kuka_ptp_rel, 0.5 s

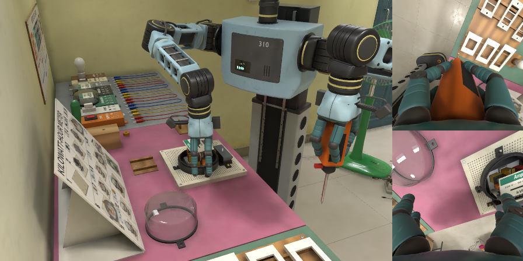R joints 101 2 -107 76 -72 76 31, 459 64 125, -5 4 -100, -78 -62 2, 112, tips 19 -80 123, 19 80 122, -19 80 123, -19 -80 122. L joints 101 77 -82 103 -84 108 22, 432 394 258, 0 0 -100, 100 -9 0, 19, tips 19 17 130, 19 -18 130, -19 -17 130, -19 17 130. Torso joints 675. Base. Camera 1070 581 612, -67 -59 -45, -66 75 -1

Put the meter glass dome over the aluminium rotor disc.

R: PTP_REL {A1 -4.64, A2 -6.03, A3 -2.43, A4 -11.44, A5 -1.59, A6 -0.60, A7 -0.72}
L: PTP_REL {A1 0.03, A2 0.03, A3 0.02, A4 0.15, A5 0.03, A6 0.03, A7 0.13}
L: GRIP(4.6)
